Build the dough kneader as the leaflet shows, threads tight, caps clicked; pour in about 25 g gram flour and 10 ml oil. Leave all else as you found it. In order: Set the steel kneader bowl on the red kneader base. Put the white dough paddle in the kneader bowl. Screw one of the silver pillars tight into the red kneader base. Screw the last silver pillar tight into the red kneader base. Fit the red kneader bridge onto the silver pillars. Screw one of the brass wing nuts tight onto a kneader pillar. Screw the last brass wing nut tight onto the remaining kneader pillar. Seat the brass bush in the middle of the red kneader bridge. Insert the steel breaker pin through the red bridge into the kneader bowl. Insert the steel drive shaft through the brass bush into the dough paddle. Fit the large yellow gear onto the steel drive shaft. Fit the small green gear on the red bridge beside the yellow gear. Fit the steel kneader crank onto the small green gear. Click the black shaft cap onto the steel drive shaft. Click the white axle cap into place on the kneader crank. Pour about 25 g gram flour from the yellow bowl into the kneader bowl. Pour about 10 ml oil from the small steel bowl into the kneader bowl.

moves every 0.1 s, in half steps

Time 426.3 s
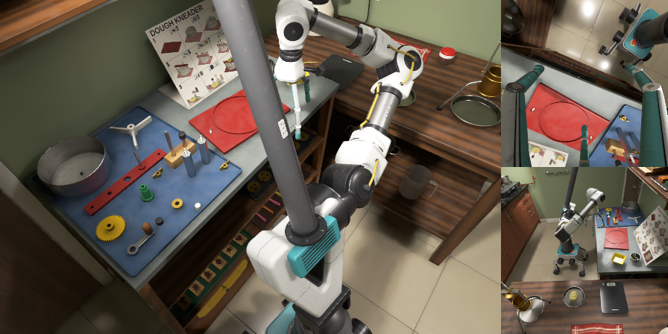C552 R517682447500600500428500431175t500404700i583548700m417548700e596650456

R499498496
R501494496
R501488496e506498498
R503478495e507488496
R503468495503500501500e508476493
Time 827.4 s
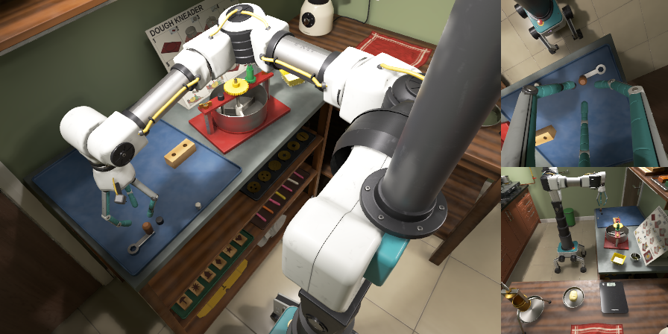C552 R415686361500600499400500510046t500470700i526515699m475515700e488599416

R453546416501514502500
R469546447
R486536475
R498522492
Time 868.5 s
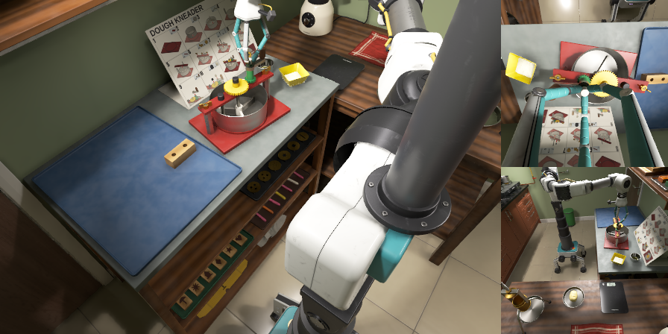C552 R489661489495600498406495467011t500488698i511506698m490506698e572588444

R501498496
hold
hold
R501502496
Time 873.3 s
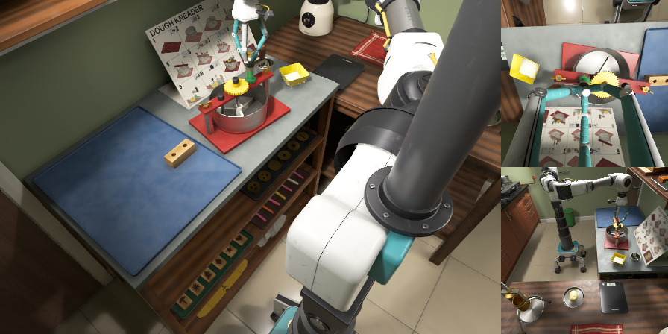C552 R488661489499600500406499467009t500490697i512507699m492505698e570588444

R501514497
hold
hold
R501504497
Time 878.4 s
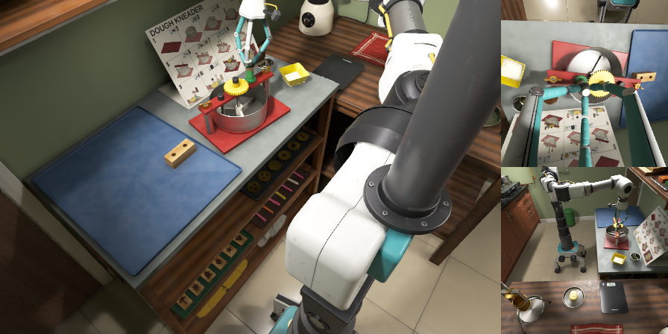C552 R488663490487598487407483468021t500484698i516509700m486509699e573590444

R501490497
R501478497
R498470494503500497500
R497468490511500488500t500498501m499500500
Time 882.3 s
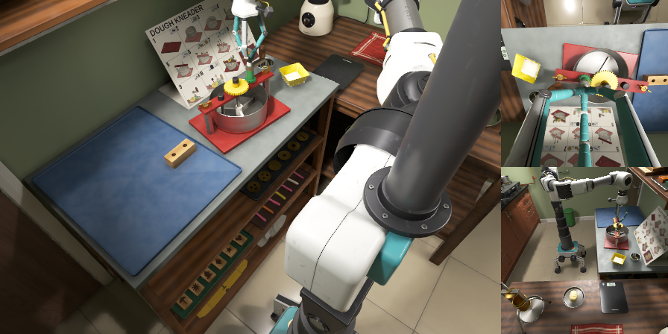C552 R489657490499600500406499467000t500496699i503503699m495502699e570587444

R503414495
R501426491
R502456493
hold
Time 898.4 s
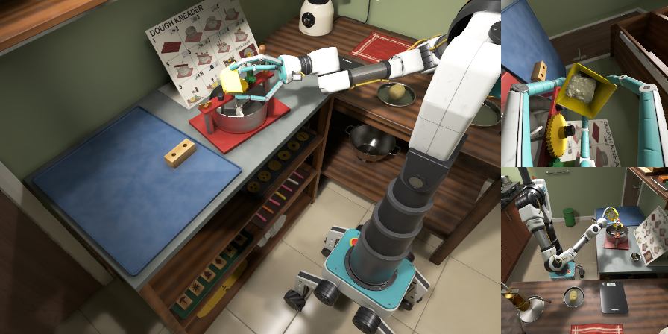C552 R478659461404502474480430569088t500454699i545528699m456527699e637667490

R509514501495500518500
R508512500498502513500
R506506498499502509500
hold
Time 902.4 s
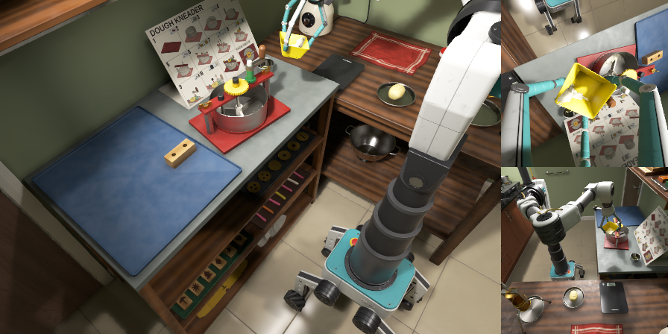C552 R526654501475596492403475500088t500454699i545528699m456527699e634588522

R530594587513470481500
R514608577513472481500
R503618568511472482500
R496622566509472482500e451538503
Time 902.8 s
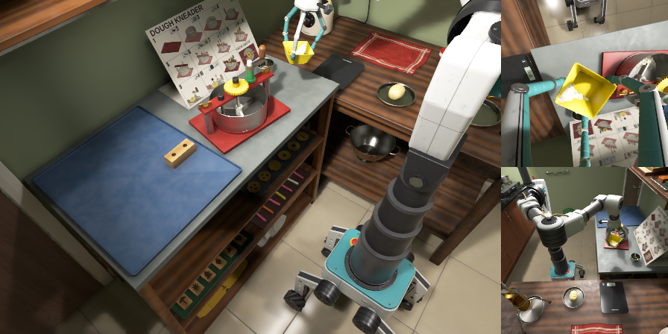C552 R530672516487599495403486482088t500454699i545528699m456527699e631593523

R495624563510474484500e448536502
R493618559508476485500
R497608551507478487500
R497588537505484490500
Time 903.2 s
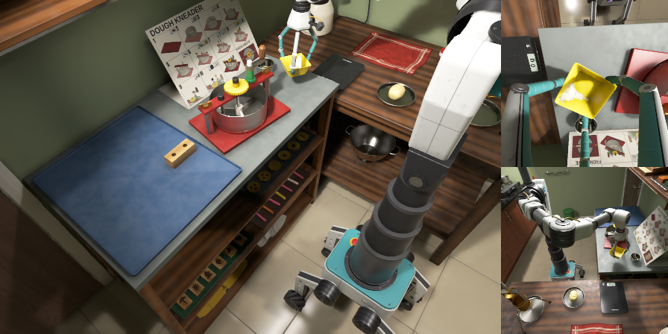C552 R530692526497600497405496468088t500454699i545528699m456527699e622599523

R499568523505488494500
R499550511503494497500
R499536503
R499524498
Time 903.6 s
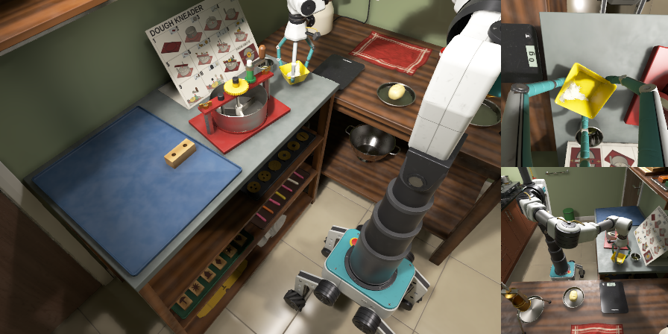C552 R530703530500600498407499463088t500454699i545528699m456527699e618603522

R501514497
hold
Rm519495498
hold
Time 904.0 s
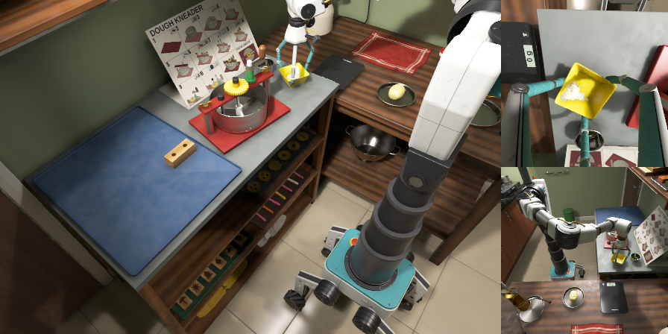C552 R530705530499600499407499463087t500455699i545528699m456527699e618604522

Rm518495499
hold
hold
hold
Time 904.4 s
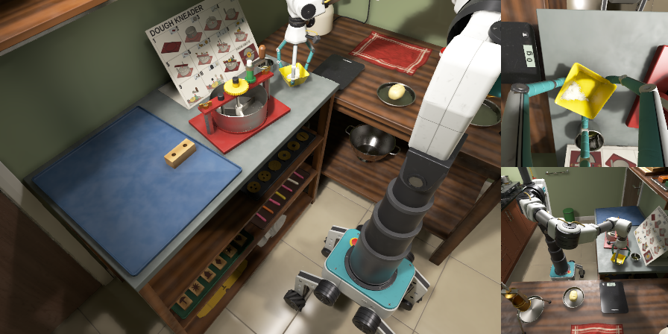C552 R530705530499600499407499463087t500455699i545528699m456527699e618604522

hold
Rm518495498
R499494498
R499482498
R507466502m517495499
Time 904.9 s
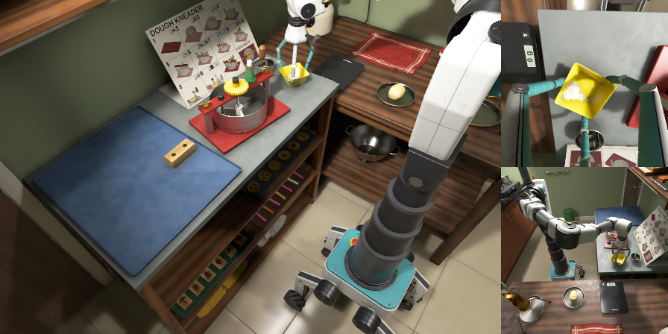C552 R530704530500600499407499463087t500455699i546528699m456527699e618604522

R521452512m517496499e522476504
R544454528
R569466547m518495498
R591484563
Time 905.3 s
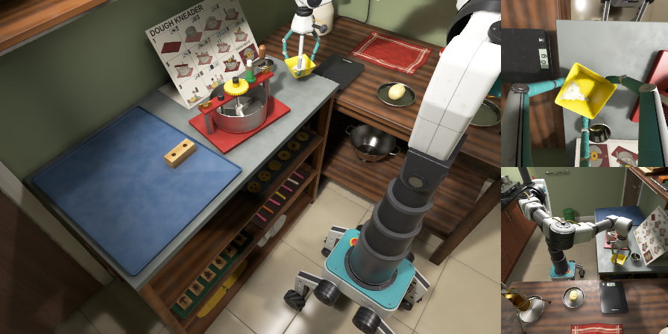C552 R536698534500600499407499463087t500455699i545528699m456527699e624600523

R603494574
R608506575
R608516575500500500500m517495499e579500490
R605528574e572502488
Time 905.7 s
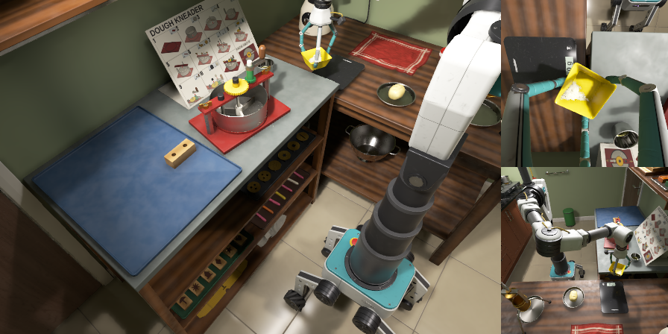C552 R555699549499600498407499463087t500455699i545528699m456527699e638600522

R603540573e558506490
R599552569500500500500m518495498e551512488
R597558568501498502500e539516492
R589556562
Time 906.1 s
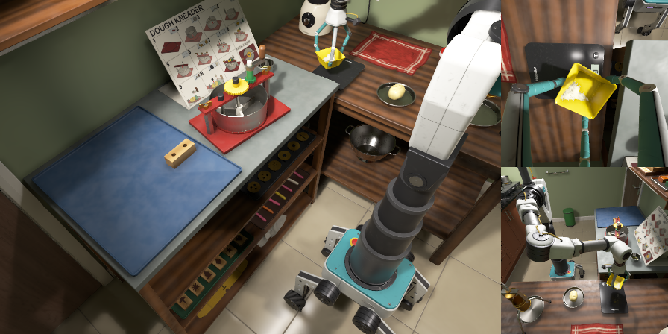C552 R571708561498600498407498462087t500455699i545528699m456527699e648602520

R574554548
R553548536m517495499
R531542519
R516534510
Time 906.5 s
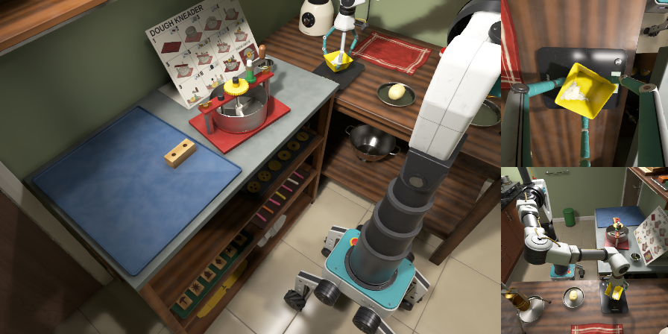C552 R580716567498600498408497462087t500455699i545528699m456527699e650604519

R507530502m518495498
R502524499
R501518497
Rm517495498
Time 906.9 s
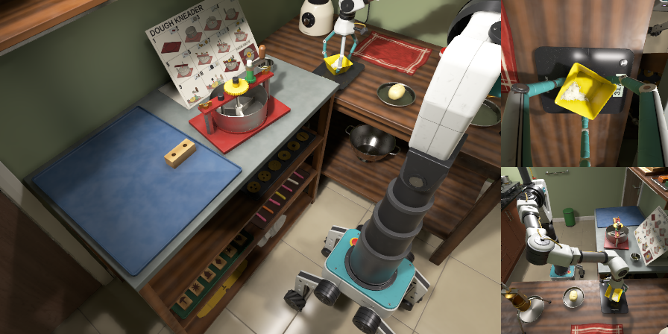C552 R581721567498600498408498462086t500455699i545528699m457526699e649606519

Ri480494498m519494498
hold
Ri482495498m518495498
R501500497i484496499
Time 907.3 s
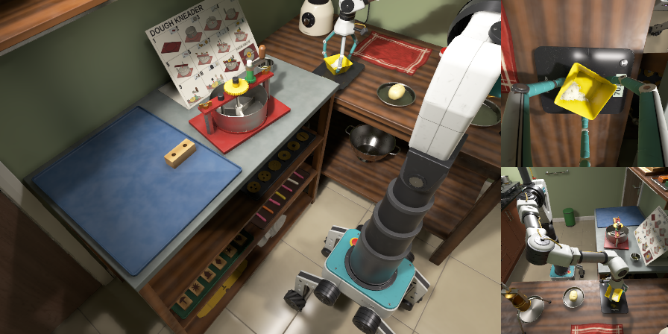C552 R581721567498600498408497462085t500455699i544527699m457526699e649606519

Rm517495499
Ri483495499
Rm518495498
Ri482495499
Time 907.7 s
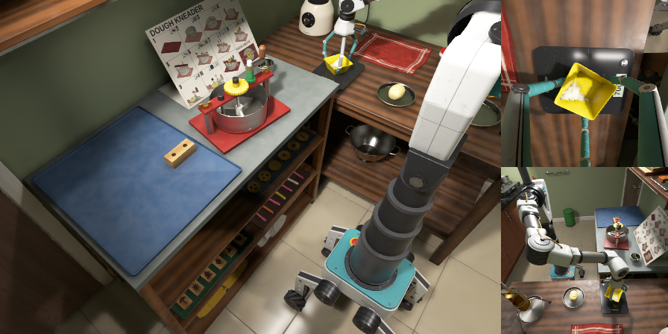C552 R581721568498600498408497462085t500455699i544527699m457526699e649606519

hold
Rt500502500i486496499m514496499
Rt500501500i495498500m505499500
Rt500499500i501500500m499500500
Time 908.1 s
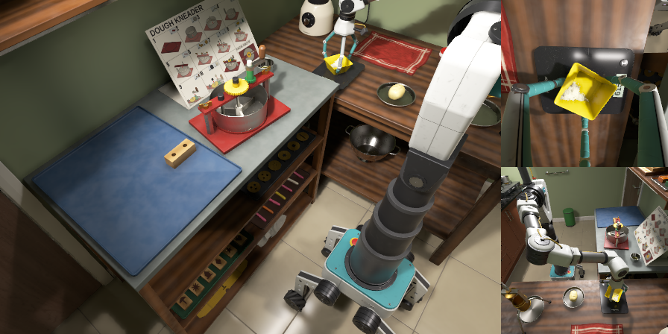C552 R581721568498600498408498462085t500455699i545527699m457526699e649606519

Ri501501500m499501500
Rt500498500i501501500m499501500
Rt500497500i502502500m498502500
Rt500493500i504503500m496503500
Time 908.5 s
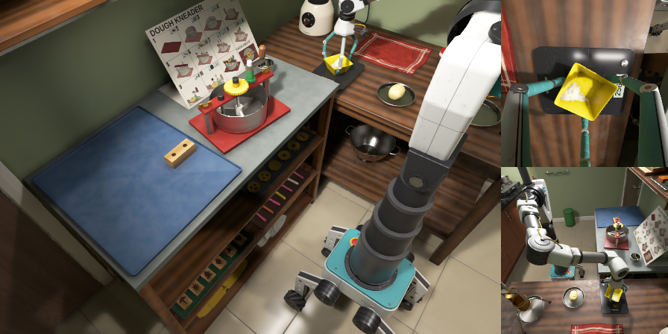C552 R581721568498600498408498462091t500452699i547529699m455528699e649606519

Rt500487500i509505500m491504500
Rt500487500i509504500m492504500
Ri504501500m495502500
Ri500499500
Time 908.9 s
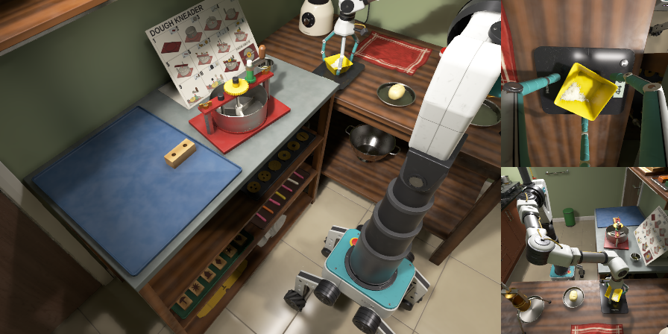C552 R581721568498600498408498462113t500438699i555532699m446532699e649606519

hold
Ri499499500
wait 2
R501492496
R501486496
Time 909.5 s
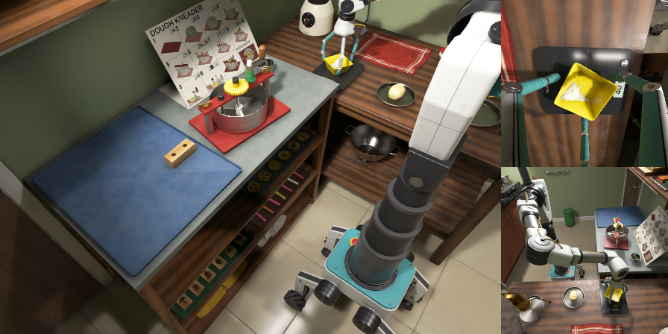C552 R581721568498600498408498462112t500438699i554531699m446531699e649606520

hold
hold
hold
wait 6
Rt500506500i495497500m505497500
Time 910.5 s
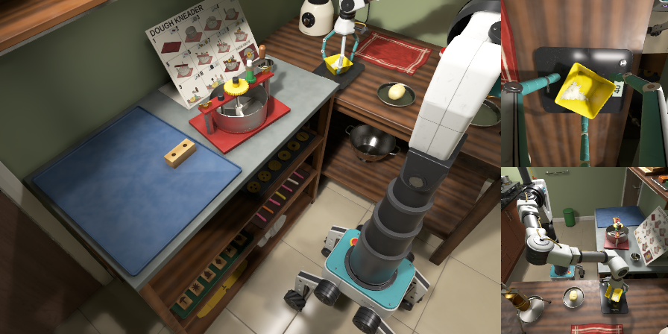C552 R581720567498600498408498462112t500438699i554531699m446531699e649606519

Rt500512500i490494500m510494500
Rt500513500i489494500m511493500
Rt500513500i489494500m511493500
Rt500512500i500501500m500501500
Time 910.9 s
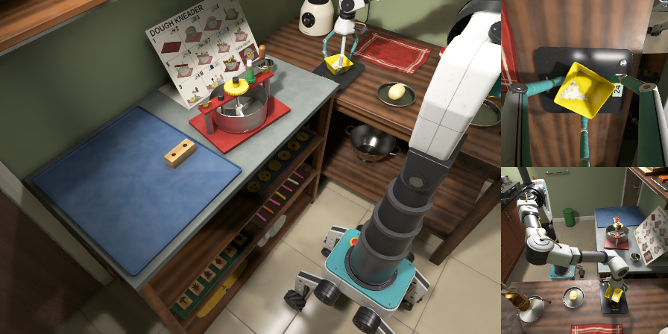C552 R581720567498600498408498462090t500451699i546526699m454526699e649606519

Rt500501500i496499500m504499500
Rt500503500i490494500m511494500
Rt500504499i483490498m517490498
Rt500509499
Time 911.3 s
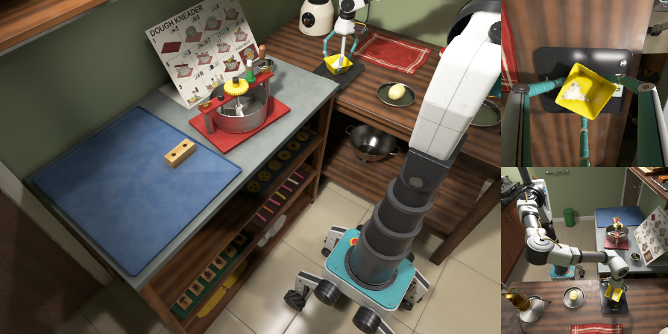C552 R581720567498600498408498462085t500455699i545524699m456524699e649606519

Ri485494499m515494499
R501490497t500509499
R501476497
R496458489500502500500
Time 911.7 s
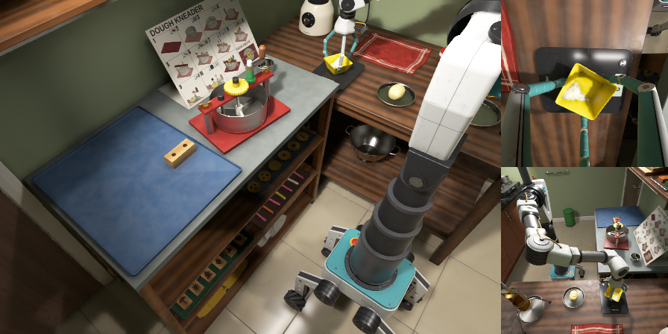C552 R581719567498600498408498462084t500457699i545525699m456524699e650605519

R485442473500504500500t500507499i485493498
R473434448500508500500
R457434423500514500500
R446438402500518500500e506478500
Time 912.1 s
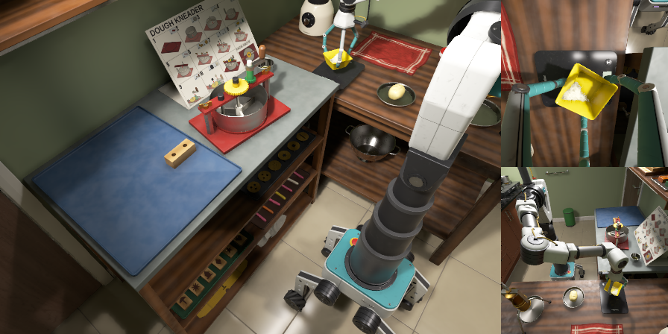C552 R577709561498600499406498466084t500457699i545524699m456524699e653603519

R438442390500520500500e502484499
R437442386500520500500e492486502
R437442386498520501500e487490504
R437442386498520501500
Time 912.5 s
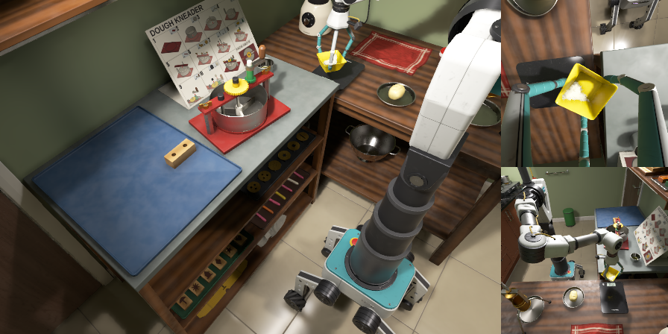C552 R567700543498600499403498477084t500457699i545524699m456524699e653600519

R435442386498520501500i484494499
R437442386500520500500
R437442386500520500500
R437442386498520501500e451482511
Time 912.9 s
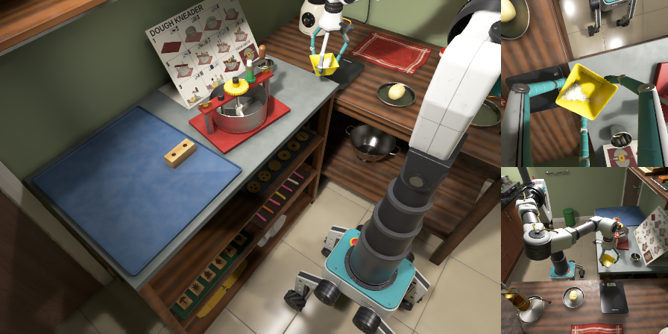C552 R556691525498600500401497488084t500457699i544525699m456524700e647599520

R437442386497520499500m516494498
R435442386498520501500
R436442384499520498500
R437442386500520500500
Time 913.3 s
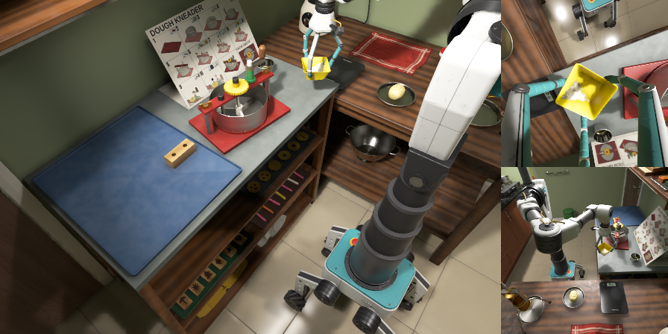C552 R545682506498600499400498500084t500457699i545525699m456524699e636595522

R437442386500520500500
R435444386498520501500e410474501
R435444386498520501500e404468495
R429446388498520501500
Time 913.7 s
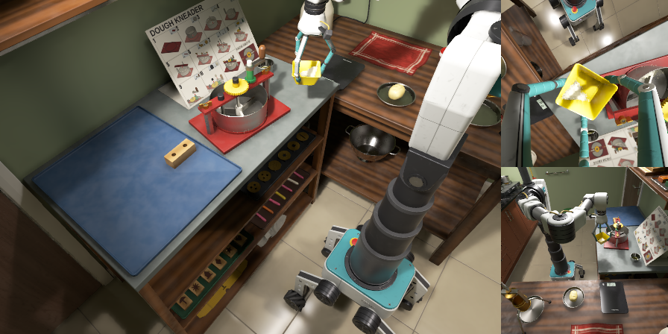C552 R536674490498600500401498510084t500457699i545525699m456524699e620591523

R421448395498522501500
R409454405500522500500
R398462415500522500500
R387470427498522501500e379484461
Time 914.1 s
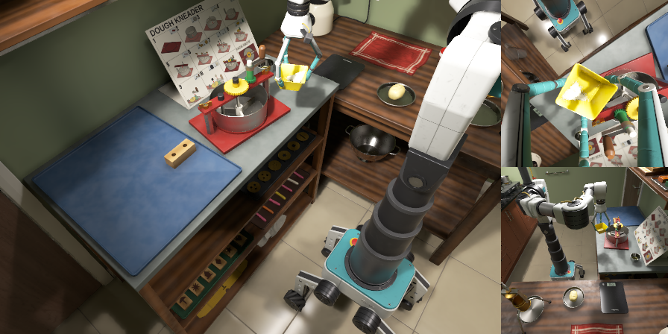C552 R520665472498600500403498524084t500457699i545525699m456524699e599587519

R376480440498522501500e383488455
R370486455499522503500e385492448
R365492465501520502500e390496443
R365496471501520502500
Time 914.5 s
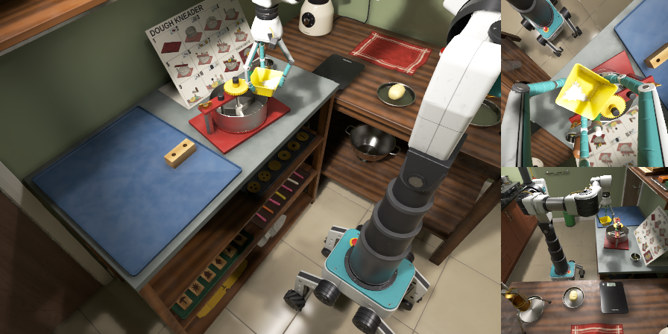C552 R502663464498600499406498535084t500457699i545525699m456524699e579585510

R364498474501520502500
R366496475501520502500
R375496475501518502500
R395500479501516502500i484494498m517495498
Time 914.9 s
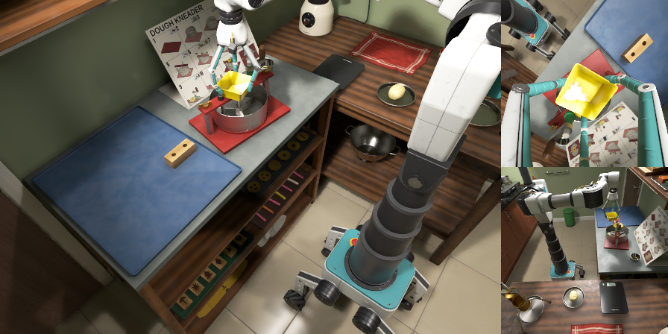C552 R479662460498600499411499545084t500457699i545525699m456524699e561586498

R426502484501512502500
R455504491
R480502496
hold
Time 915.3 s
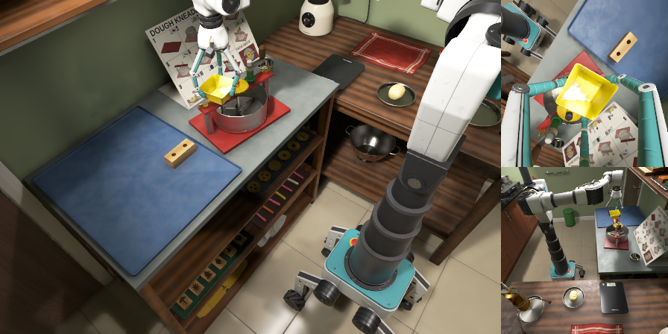C552 R466663458498600499414499551084t500457698i545525699m456525699e554588491

R499500498
R501500497501500502500
hold
hold
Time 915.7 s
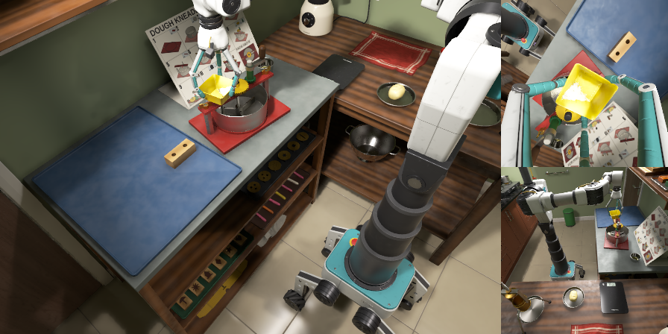C552 R466664458497600500414498551084t500457698i545525699m456525699e554588491

hold
R503496495497500505500
R505494494495500512500t500506500i483495498m516494498
R507494496493500523500
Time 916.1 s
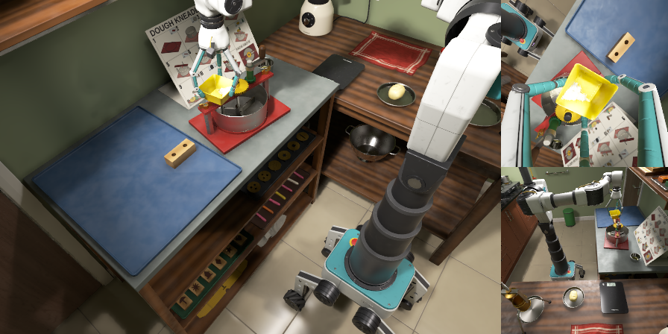C552 R466663458495600499414496551084t500457699i545525699m456525699e555588492

R510494497490500535500e565512566
R513496500487500546500
R515498502485500557500
R520508502484500562500
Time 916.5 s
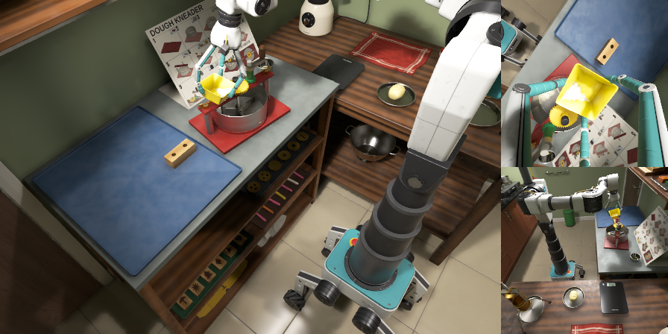C552 R466663458471596493417479552084t500457699i544526699m456525699e569591504

R523518501483500564500
R526522502483498564500
R528522502483498564500
R530514501483498564500
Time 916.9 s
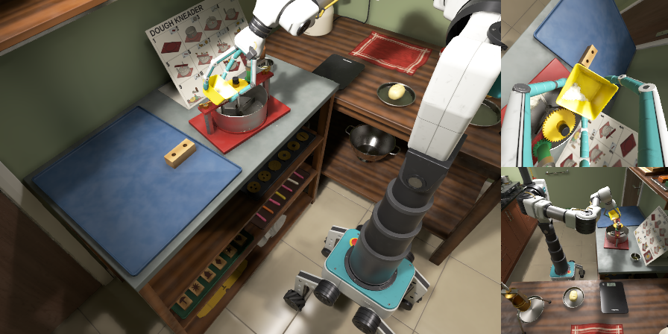C552 R467665458439578484429456555084t500457699i544526699m456525699e590607516

R530508501483500566500
R532500502483500566500
R533498504483500566500
R531496505485498559500
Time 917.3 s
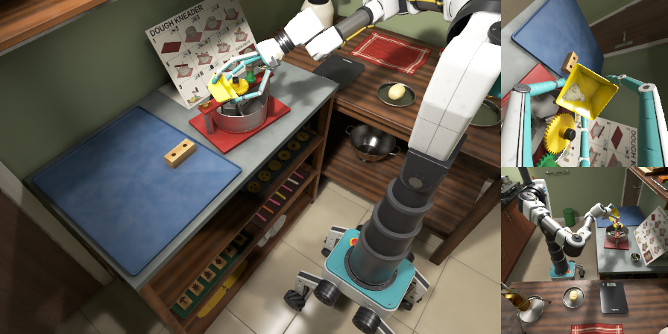C552 R471664458416549477449439561084t500457699i544526699m456525699e613630516

R529498506487500552500
R523498505491500545500
R518500503491500538500
R513500502493500532500
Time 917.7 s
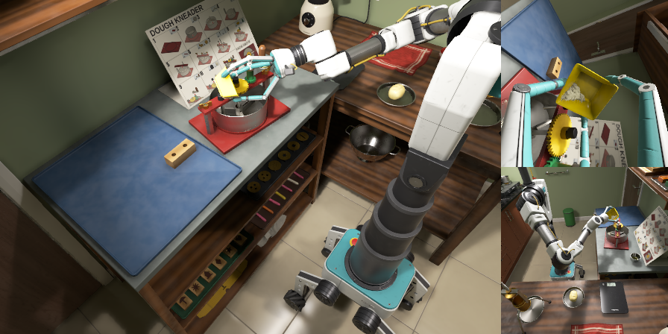C552 R474662459407525475464432564084t500457699i544526699m456525699e628650506

R511502503493502525500
R511502503495502523500
R511504501495502523500
R511506501495500523500
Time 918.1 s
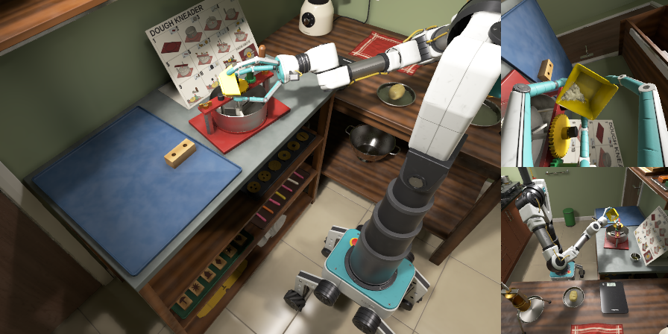C552 R476661460404509474476430567084t500457699i544526699m456525699e634662496

R511508501495500523500
R511508501494500521500
R511508501494500521500
R511508501494502521500
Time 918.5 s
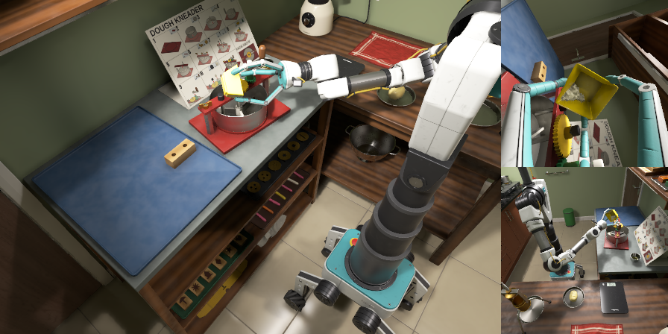C552 R478662460404496474484430569084t500457699i544526699m456525699e638672485

R511506501496502520500
R508504500497502516500
hold
R501498497499500504500
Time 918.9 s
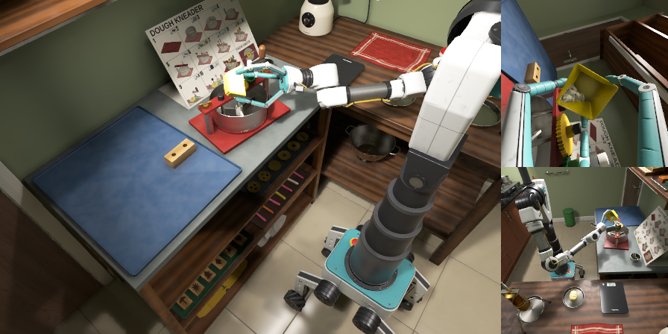C552 R480663461404486475491430571084t500457699i544526699m456525699e639678476

hold
hold
R499498498
hold
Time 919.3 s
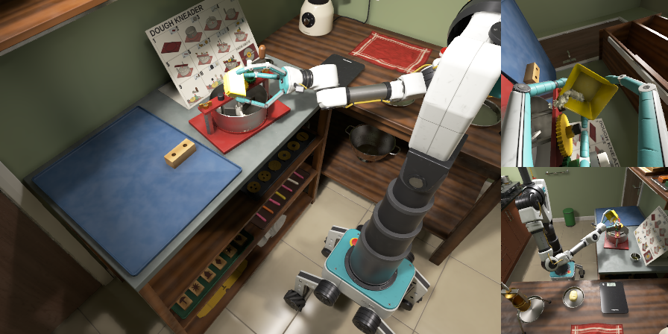C552 R480663461404486474491430571084t500457699i544526699m456525699e639678475

Rt500505500i483494499m518494498
hold
hold
Rm517495498
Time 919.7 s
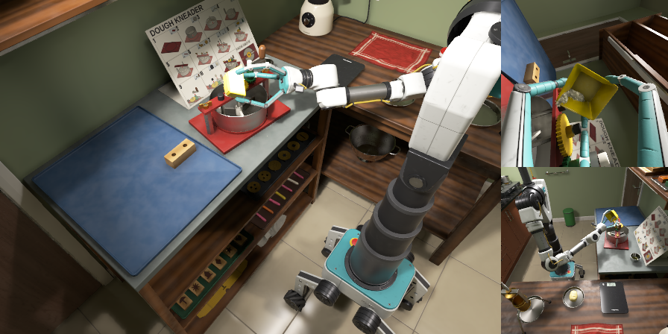C552 R480663461404486474491430571084t500457699i545526699m456525699e639678475

hold
R499496496501500496500
R494492494504500486500
R487486492507500475500
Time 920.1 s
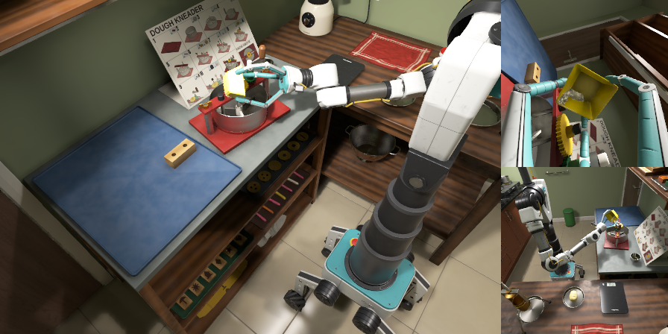C552 R479663461404487474491430571084t500457699i545526699m456525699e639677477

R481480491511500463500
R476480491511500457500
R475484493514500452500e441348653
R475492493513500450500e429342635
